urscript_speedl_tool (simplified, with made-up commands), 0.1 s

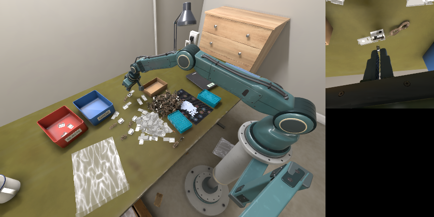R -226 563 674, -41 87 27, -54 0 -84, 5. Camera 1364, 0 75 66, 100 0 0

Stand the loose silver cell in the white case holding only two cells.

speedl(in_tool([0.003, -0.010, 0.015, -0.07, -0.03, -0.05]), a=5)
rq_move(242)
